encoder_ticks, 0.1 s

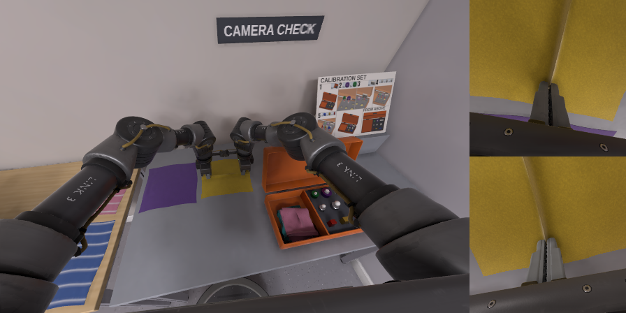R joints 84 -4 -125 45 -60 19 53, 632 -94 15, 0 0 -100, 100 5 0, 2. L joints 86 -4 -128 50 -57 20 64, 623 86 15, 0 0 -100, -100 -5 0, 2. Torso joints 814. Base. Head -5 46. Camera 130 -7 661, 69 -6 -72, -9 -100 0
3008,2005,630,2564,1362,2261,2654,2,3027,2002,593,2616,1397,2275,2775,2,814,0,0,2048,1991,2572

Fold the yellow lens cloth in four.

3033,2011,643,2583,1341,2269,2656,0,3053,2010,606,2638,1380,2279,2778,1,814,0,0,2048,1991,2572
